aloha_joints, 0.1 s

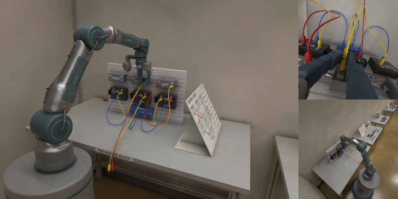R joints 8 27 76 1 71 -12, 650 -78 249, 11 1 -99, -6 100 0, 18. Torso joints 75. Base. Camera -523 -722 593, 85 43 -31, 46 -89 3
[0.135, 0.476, 1.321, 0.023, 1.236, -0.206, 0.20, 0.075, 0.000, 0.000, 0.000]

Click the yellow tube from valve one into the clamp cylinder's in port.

[0.136, 0.474, 1.328, 0.025, 1.223, -0.208, 0.20, 0.075, 0.000, 0.000, 0.000]
